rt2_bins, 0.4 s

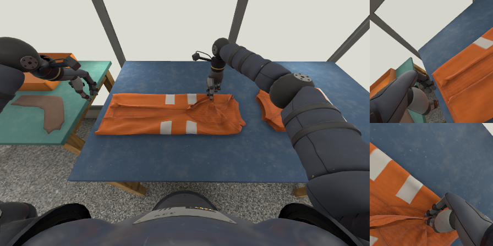R 612 -132 844, -69 0 -72, 72 0 -69, 0, tips 15 39 125, 25 47 125, 7 50 127, -10 43 56, -22 42 51. L 512 375 953, -9 1 -100, -100 1 9, 21, tips 15 -29 124, 24 -65 126, 6 -65 125, -10 -40 66, -21 -39 60. Base. Head 0 55. Camera 122 0 1316, 57 0 -82, 0 -100 0

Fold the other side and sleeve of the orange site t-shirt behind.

0 131 124 126 127 152 128 255 128 128 128 128 128 128 128 128 128 128 128 128 128 128 128 128 128 128 128 128 128 201 128 128 128 128 128 128 128 128 128 128 128 128 128 128 128 128 128 128 128 128
